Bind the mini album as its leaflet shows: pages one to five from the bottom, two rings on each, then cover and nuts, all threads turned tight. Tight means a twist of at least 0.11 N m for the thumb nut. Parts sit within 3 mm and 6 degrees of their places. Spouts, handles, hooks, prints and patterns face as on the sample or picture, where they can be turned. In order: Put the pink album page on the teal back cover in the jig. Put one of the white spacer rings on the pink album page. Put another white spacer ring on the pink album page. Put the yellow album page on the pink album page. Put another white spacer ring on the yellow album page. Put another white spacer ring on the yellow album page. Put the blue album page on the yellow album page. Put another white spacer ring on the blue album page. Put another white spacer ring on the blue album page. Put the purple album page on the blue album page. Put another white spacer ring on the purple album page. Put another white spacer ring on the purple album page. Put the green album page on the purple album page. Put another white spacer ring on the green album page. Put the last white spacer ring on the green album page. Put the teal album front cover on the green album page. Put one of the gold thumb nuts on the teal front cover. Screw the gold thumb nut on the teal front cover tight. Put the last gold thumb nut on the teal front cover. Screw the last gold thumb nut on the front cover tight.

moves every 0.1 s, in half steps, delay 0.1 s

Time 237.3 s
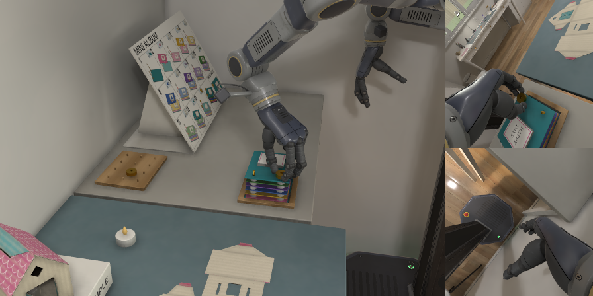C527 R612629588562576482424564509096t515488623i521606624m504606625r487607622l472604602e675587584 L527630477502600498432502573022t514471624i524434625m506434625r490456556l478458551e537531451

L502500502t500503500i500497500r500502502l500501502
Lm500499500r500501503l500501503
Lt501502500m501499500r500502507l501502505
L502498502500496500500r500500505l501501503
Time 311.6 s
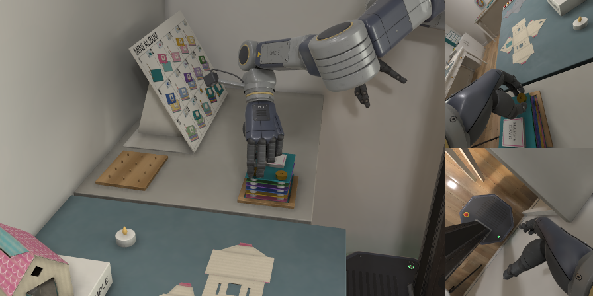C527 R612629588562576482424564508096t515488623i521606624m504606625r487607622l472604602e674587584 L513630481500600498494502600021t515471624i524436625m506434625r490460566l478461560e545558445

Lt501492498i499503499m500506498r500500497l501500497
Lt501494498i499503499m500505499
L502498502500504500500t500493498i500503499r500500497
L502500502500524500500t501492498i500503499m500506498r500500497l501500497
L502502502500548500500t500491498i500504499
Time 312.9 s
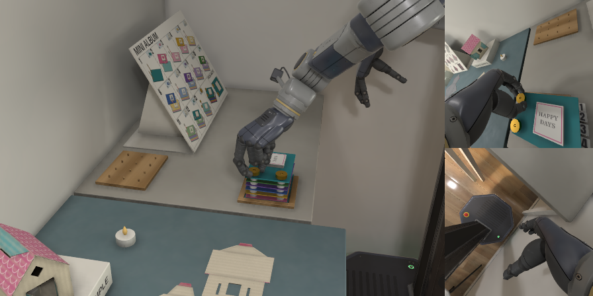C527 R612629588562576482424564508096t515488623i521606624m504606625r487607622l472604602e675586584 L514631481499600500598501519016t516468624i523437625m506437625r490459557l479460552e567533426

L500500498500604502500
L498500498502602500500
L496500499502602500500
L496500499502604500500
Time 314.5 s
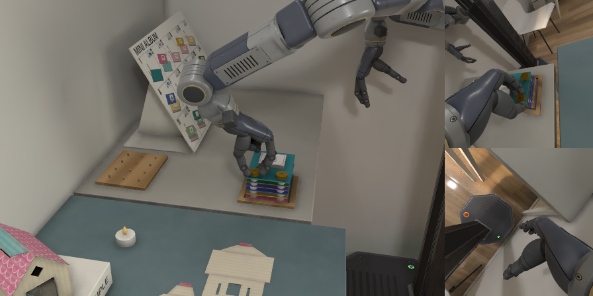C527 R612629588562576483424564509096t515488623i521606624m504606625r487607622l472604602e674587584 L513631480502600500401502483016t514468623i523438625m506436625r490457556l478458551e537536451

L501500506500604500500
L503500506500600500500e483492528
Re500494500 L503500506500584500500
L502498504500562500500t500489497i500504499m500507498e495492509
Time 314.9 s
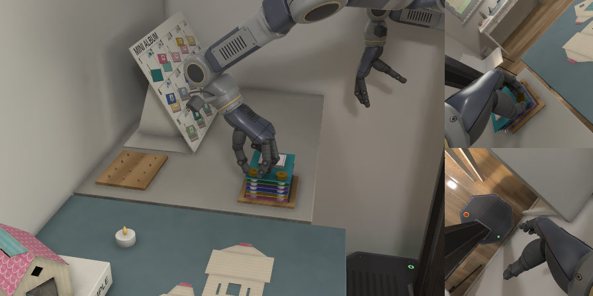C527 R612629588562576482424564508096t515488623i521606624m504606625r487607622l472604602e674587584 L513631480502600499417502556016t514468623i523438624m506436625r490457556l478458551e532533458

L502498504500534500500t500496499i500501500m500502499
Lt500501500i500499500m500499500
Lt500502500i500498500m500498500
Lt499503500i500497500m500497500
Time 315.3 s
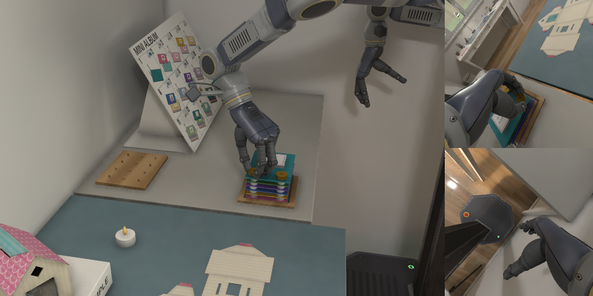C527 R612629588562576482424564508096t515488623i521606624m504606625r487607622l472604602e675585584 L513631481502600498432502573019t515470624i523436625m506435625r490457556l478458551e532533458

Lt499503500i500497500m500497500
hold
Lt500503500i500498500m500498500r500502503l500501501
Li500498500r500502506l501502505
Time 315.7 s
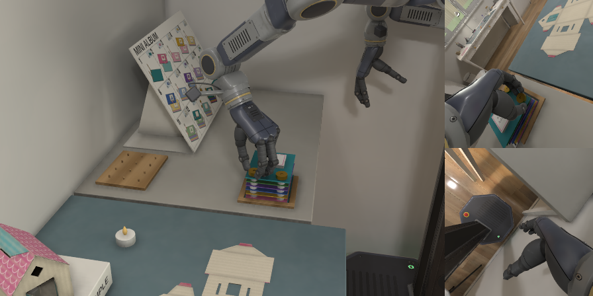C527 R612629588562576482424564508096t515488623i521606624m504606625r487607622l472604602e675585584 L513631481502600499431502573026t514473624i523433625m506432625r490458556l478458551e532533458

Lt501503500r500501505l500502504e497486508
Li500498500r500501503l501502506e492476519
Lr500500502e493472521
L502496500500480500500l501501504
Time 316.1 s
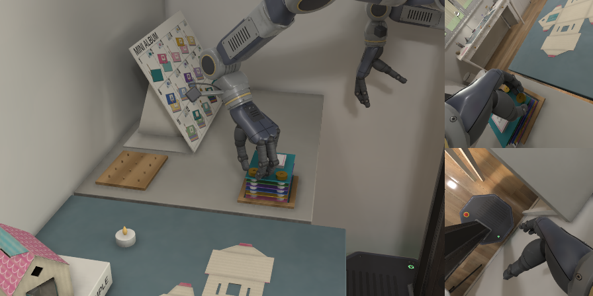C527 R612629588562576482424564509096t515488623i521606624m504606625r487607622l472604602e675586584 L513631481502600499431502573030t515476624i523431625m506431625r491459562l479461557e531529462

L500496500500456502500r500500502
L502496500500430500500r500500502
L502498498500408500500
L502500498500398500500r499500502
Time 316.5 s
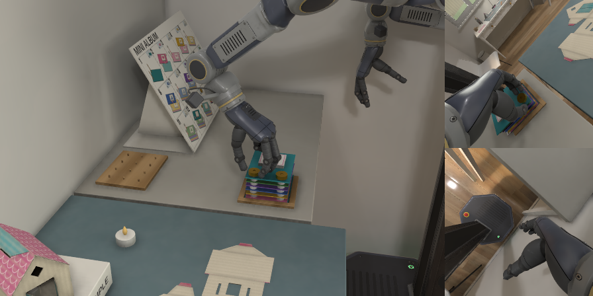C527 R612629588562576482424564508096t515488623i521606624m504606625r487607622l472604602e675586584 L513630481502600499405502530030t515476624i523431625m506431625r491459564l479461559e533532457

L502498498500398500500
L502498500500398500500
L502498498500396502500r500500501
L504498498500396502500e559496436
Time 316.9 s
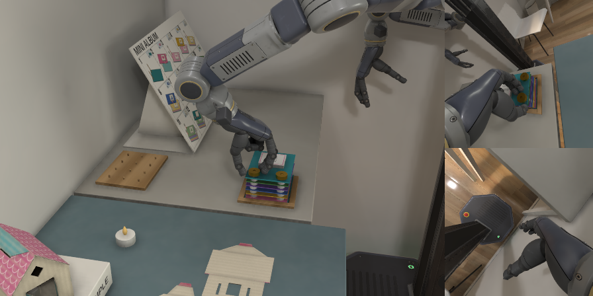C527 R612629588562576482424564509096t515488623i521606624m504606625r487607622l472604602e675586584 L513630480502600501412502453030t515476624i523431625m506431625r490459566l479461559e542536445

L504498500500398500500
L504498500500398500500
L504498501500396502500
L504498501500396502500
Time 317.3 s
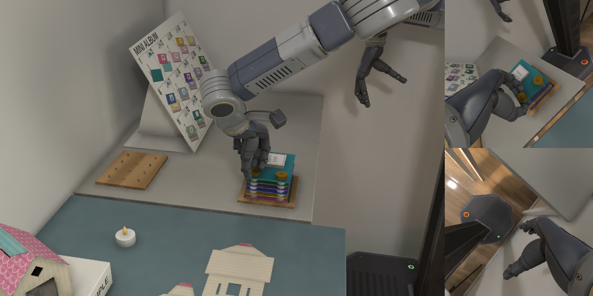C527 R612629588562576482424564509096t515488623i521606624m504606625r487607622l472604602e675587584 L513630480501600501471501404030t515476624i523431625m506431625r490460566l479461559e557533432

L506498501500398500500
L504498501500398500500
L504498503500398502500
L504498503500396502500
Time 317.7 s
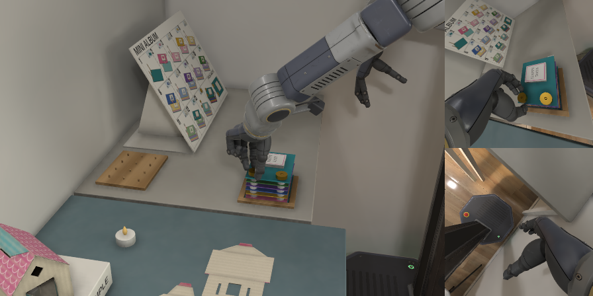C527 R612629588562576483424564509096t515488623i521606624m504606625r487607622l472604602e674587584 L513630480500600502548502412030t515476624i523431625m506431625r490460566l479461559e570526425

L502498504500396502500
L499498504500396502500
L496498502500396502500e455490524
L498498500498396500500e470538506
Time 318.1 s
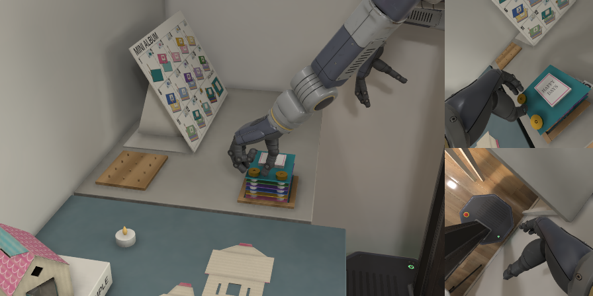C527 R612629588562576482424564509096t515488623i521606624m504606625r487607622l472604602e674587584 L513630481498600502596503473030t515476624i523431625m506431625r490460566l479461559e564519430

L502500500498398498500
L504500501498398498500e454576516
L502500504498396500500e441580529
L499500504498396500500
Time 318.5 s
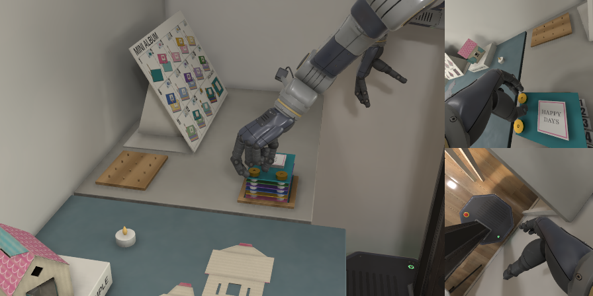C527 R612629588562576483424564509096t515488623i521606624m504606625r487607622l472604602e675586584 L514630480498600500587501549030t515476624i523431625m506431625r490460566l479461559e556534433

L497500504498398500500e451584540
L499500504498396498500e453574546
L497498504498396500500
L497498504500412500500
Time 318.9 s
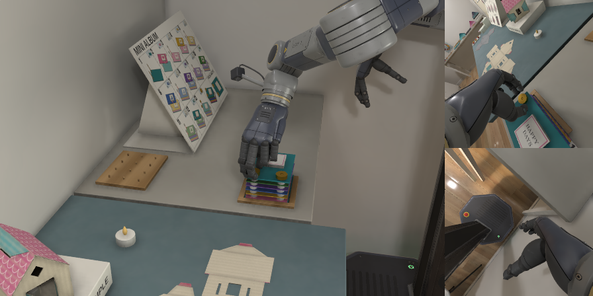C527 R612629588562576482424564508096t515488623i521606624m504606625r487607622l472604602e675587584 L513630480499600498527502596030t515476624i523431625m506431625r490460566l479461559e547551441

L500500504500434500500e487540526
L502500502500460500500
hold
hold
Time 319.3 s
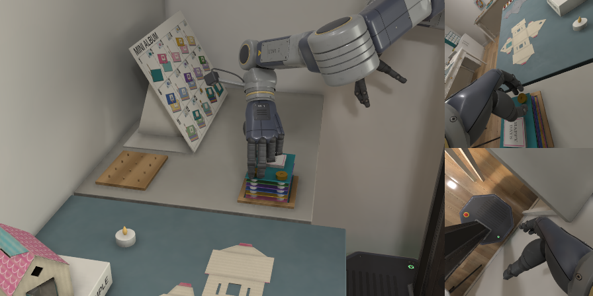C527 R612629588562576482424564508096t515488623i521606624m504606625r487607622l472604602e675586584 L513630481500600498494502600030t515476624i523431625m506431625r490460566l479461559e545556445

L500502500
L500504502t500498500i500502500m500504500
Lt500492501i500508501m500505500
Lt500497501i500506501
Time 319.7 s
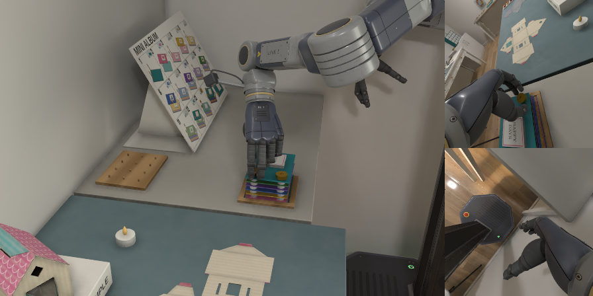C527 R612629588562576482424564508096t515488623i521606624m504606625r487607622l472604602e675586584 L513631481500600498494502600026t515474624i524433625m506434625r490460566l479461559e545557445

Lt500497500m500505500
Lm500501500
Lt500494499i500504499m500502499r500500499l500499499
Lt501489497i499506498m500504498r500500497l500500498
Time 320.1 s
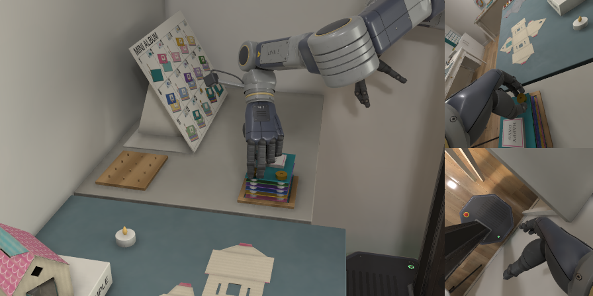C527 R612629588562576482424564509096t515488623i521606624m504606625r487607622l472604602e675587584 L513631481500600498494502600020t515471624i524437626m506436625r490460566l479461559e545557445

Lt501486496i499507497m500506497l501500497
L502498500500504500500m500506497r500500497l501500497
L502500500500524500500t501487496i499508497m500508497r500500497
L504500500498548500500t501486496i499508498l501500497
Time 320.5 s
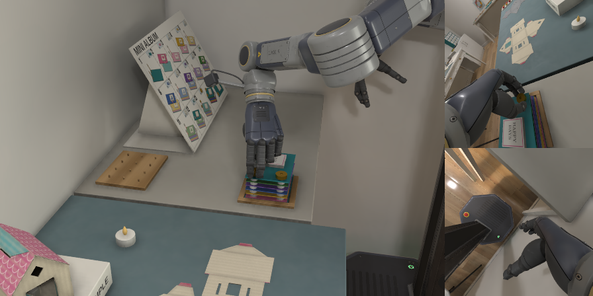C527 R612629588562576482424564508096t515488623i521606624m504606625r487607622l472604602e675586584 L513631481500600498502502600017t515469624i524438625m506436625r490460562l479461556e545556444

L504500500500572500500r500500497l500500498e511454474
L502500500500592500500l500500498
L502500500500600500500t500485495r500499497l500499498e531430458
L504500500500602500500t500484495e541424457
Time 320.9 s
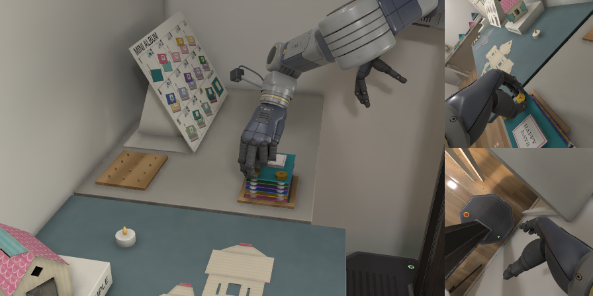C527 R612629588562576482424564508096t515488623i521606624m504606625r487607622l472604602e674587584 L513631481499600498562502578016t516469624i524439625m506437625r490460559l479461553e550544437

L504500500500602500500r500499498l500499498e566446445
L504500500502602500500e605480435
L502500498502602502500r500499498l500499499e600472447
L502500498500602502500
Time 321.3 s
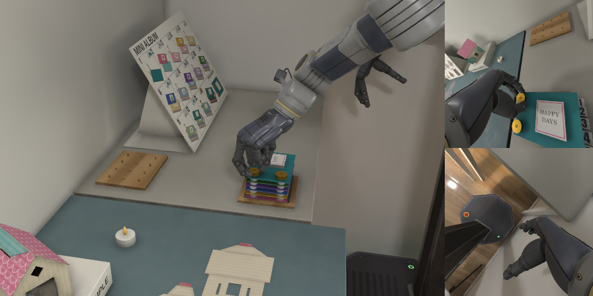C527 R612629588562576482424564509096t515488623i521606624m504606625r487607622l472604602e674586584 L514631481499600500599501512016t516468624i524438625m506437625r490459557l478460552e567534426

L500500498500600502500
L498500498502600500500
L498500498502602500500
L498500500502602500500e476482515
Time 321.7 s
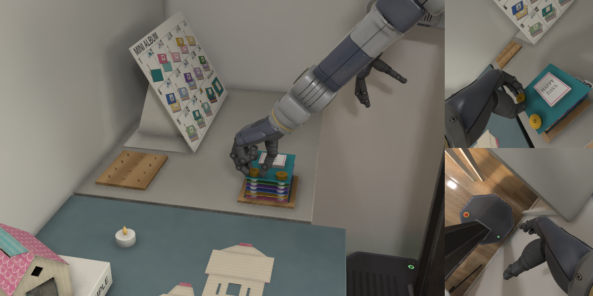C527 R612629588562576482424564509096t515488623i521606624m504606625r487607622l472604602e675586584 L514631480499600501579502439016t516468624i524438625m506437625r490458556l478459551e568521427

L498500500500602500500
L498498500500600500500e469528510
L496498502502600500500e478556501
L498500502502602500500e467568508
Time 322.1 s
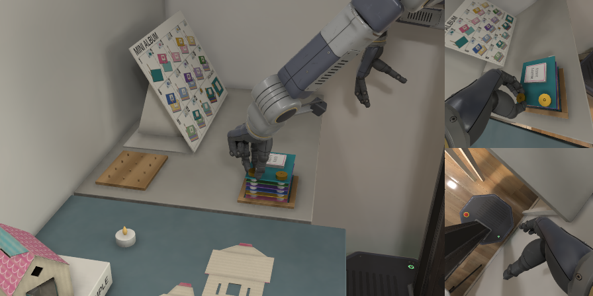C527 R612629588562576482424564509096t515488623i521606624m504606625r487607622l472604602e675587584 L514631480499600502514502401016t516468624i524438625m506437625r490458556l478459551e563526429

L498500500500602500500e445556527
L498500502500602500500e438546538
L499500504500602500500
L499500504498600500500
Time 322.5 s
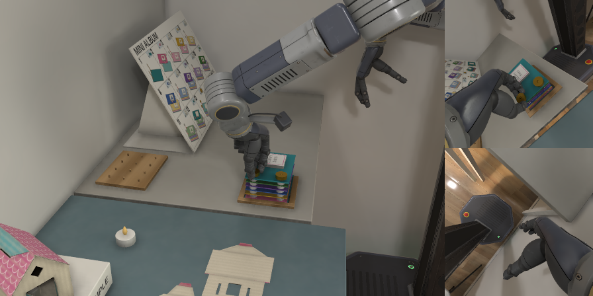C527 R612629588562576482424564509096t515488623i521606624m504606625r487607622l472604602e674587584 L513631480501600502440502420016t516468624i524438625m506437625r490458556l478459551e550536436

L499500504498600500500
L501500506500602500500t499485495r499499499l500499500e443510559
Re498502500 L501500506500602500500e456512554
L501498506500602500500
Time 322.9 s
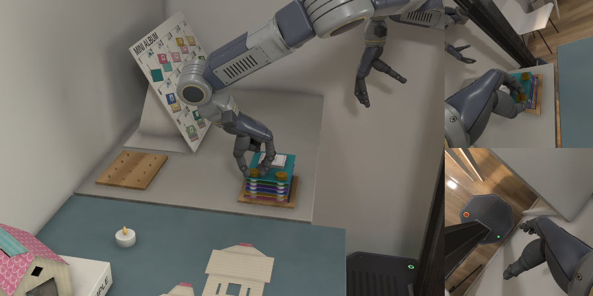C527 R612629588562576482424564508096t515488623i521606624m504606625r487607622l472604602e674587584 L513631480502600501401502484016t516468624i524438625m506437625r490457556l478458551e538538449

L503500506500602500500
L503500506498600500500
L503498506498584500500
L502496504500562500500t498489496i499506498m500505498
